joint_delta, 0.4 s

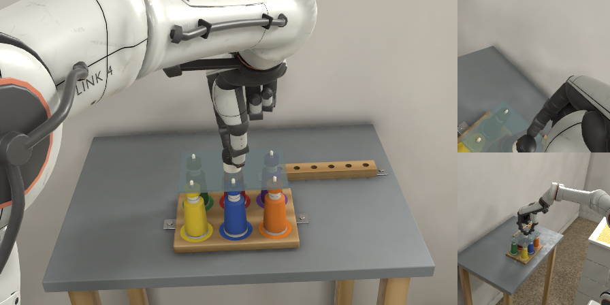R joints 26 10 97 17 56 -72, 638 -165 153, 0 1 -100, 97 25 0, 12, tips 19 44 177, 23 90 179, 10 63 99, -14 59 88, -31 58 79. Torso joints 342. Camera -87 -207 627, 83 6 -55, 4 -100 -5

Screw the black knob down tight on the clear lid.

R500500501500499500507t498495500i504504500m500500499r500500499l500500500
